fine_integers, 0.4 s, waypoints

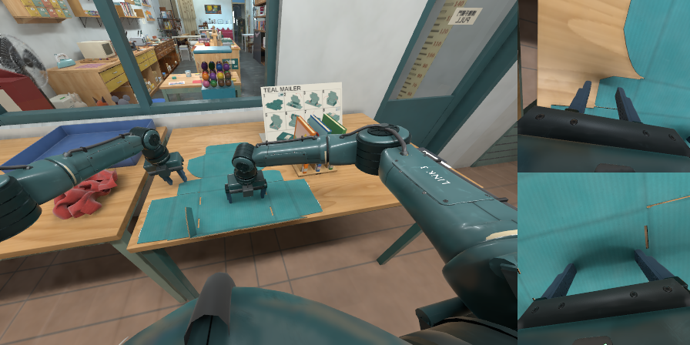R 522 -55 16, 19 0 -98, 1 -100 0, 106. L 643 195 36, 18 -11 -98, 0 -99 11, 45. Base. Head -11 41. Camera 110 -17 493, 74 -15 -66, -20 -98 0
52222,-5464,1640,-31263,-104,-2982,10589,64301,19539,3630,30163,77,2676,4462,0,0,0,-1990,7191

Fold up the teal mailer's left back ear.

52113,-5531,659,-31224,-153,-2900,10600,64382,18911,1799,30360,191,2648,4461,1,-12,-6,-1979,7187
